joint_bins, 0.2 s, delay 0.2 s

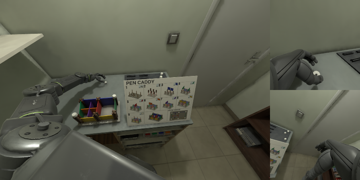R joints -22 134 46 93 111 -69 35, 525 -265 486, 0 0 -100, 100 0 0, 81, tips 13 -11 103, 18 89 104, 3 90 105, -10 90 102, -24 88 86. L joints 43 66 -65 51 153 -30 -23, 572 523 49, 34 -62 -70, -88 -48 0, 38, tips 12 -14 105, 20 -65 105, 5 -65 105, -8 -34 55, -18 -33 50. Torso joints 850. Base. Head 23 49. Camera 125 32 598, 61 26 -75, 39 -92 0

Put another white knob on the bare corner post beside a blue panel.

128 128 128 128 128 128 128 255 128 128 128 128 128 128 128 128 128 128 128 128 128 128 128 123 119 138 115 123 122 122 122 128 128 128 128 128 128 128 128 128 128 128 128 128 128 128 128 128 128 128 128 128
